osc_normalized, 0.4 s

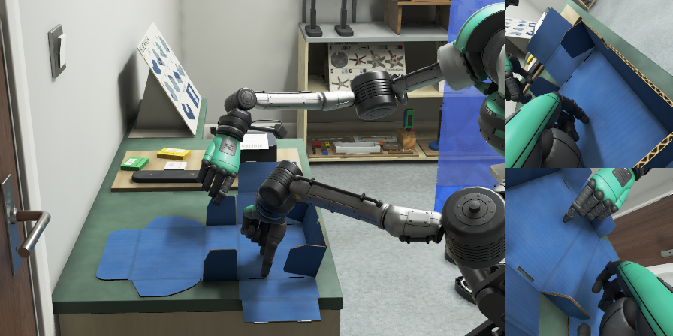R 657 -90 58, 37 1 -93, -1 100 0, 28, tips 16 17 107, 16 76 108, 7 44 74, -10 40 66, -22 39 60. L 556 92 17, 19 -1 -98, -2 100 -1, 49, tips 14 -1 124, 14 -86 125, 6 -44 72, -10 -41 64, -21 -39 58. Base. Camera 591 1396 682, -1 -94 -35, -100 1 -1

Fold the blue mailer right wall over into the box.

[0.017, 0.006, -0.084, 0.000, 0.000, 0.000, 0.42, 0.000, 0.000, 0.000, 0.000, 0.000, 0.000, 0.000, 0.000, 0.000, 0.000, 0.000, 0.000, 0.000, 0.000, 0.000, 0.000, 0.000, 0.000, 0.000, 0.000, 0.000, -0.03, 0.000, 0.000, 0.000, 0.000, 0.000, 0.000, 0.000, 0.000, 0.000, 0.000, 0.000, 0.000, 0.000, 0.000, 0.000, 0.000, 0.000, 0.000]
